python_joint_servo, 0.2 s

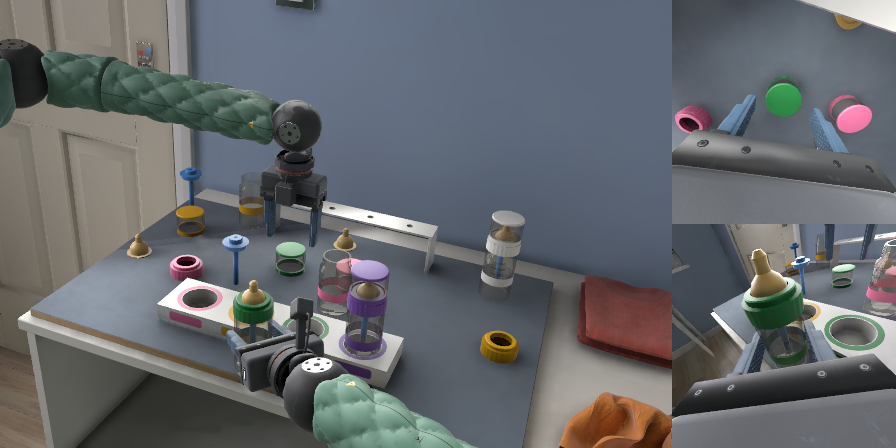R joints 87 56 -108 135 -16 -7 -89, 573 -1 74, 26 94 -22, 96 -27 0, 54. L joints 100 42 -100 100 -83 85 -99, 804 178 90, 0 0 -100, 41 -91 0, 75. Torso joints 486. Base. Camera 63 -633 675, 65 61 -45, 71 -70 6
right.servo_j([1.517, 0.972, -1.879, 2.359, -0.279, -0.127, -1.547])
right.gripper.move(0.054)
left.servo_j([1.743, 0.730, -1.749, 1.740, -1.457, 1.483, -1.720])
left.gripper.move(0.075)
torso.move(0.486)
base.move(0.000, 0.000, 0.000)

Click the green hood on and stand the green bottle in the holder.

right.servo_j([1.516, 0.972, -1.878, 2.360, -0.280, -0.127, -1.547])
right.gripper.move(0.044)
left.servo_j([1.738, 0.731, -1.750, 1.744, -1.464, 1.476, -1.720])
